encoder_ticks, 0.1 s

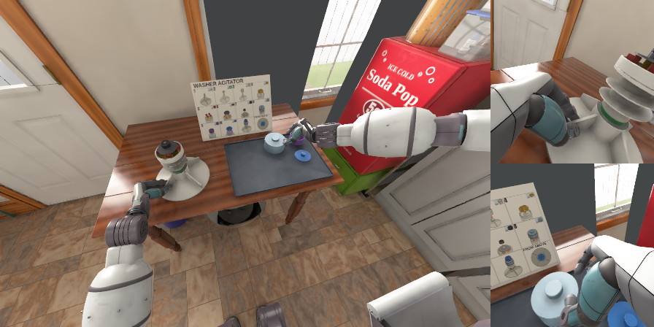R joints 110 74 -116 109 13 -33 140, 735 -404 839, 40 49 -77, 76 -65 -1, 27, tips 24 25 133, 25 91 135, 9 54 93. L joints 16 14 -3 122 8 -48 72, 656 195 794, 54 -60 -59, -74 -67 -1, 0, tips 21 -45 153, 29 -65 154, 6 -65 154. Torso joints 452. Base. Head -17 51. Camera 202 -23 1402, 60 -19 -78, -30 -95 0
3296,2891,731,3291,2200,1668,3637,27,24,25,133,25,91,135,9,54,93,2225,2206,2018,3434,2136,1498,2873,0,21,-45,153,29,-65,154,6,-65,154,452,0,0,2048,1850,2632

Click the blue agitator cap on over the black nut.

3285,2861,742,3279,2201,1651,3648,27,24,25,133,25,91,135,8,54,93,2226,2206,2018,3434,2137,1496,2873,0,24,-69,144,29,-55,150,7,-53,148,452,0,0,2048,1851,2632
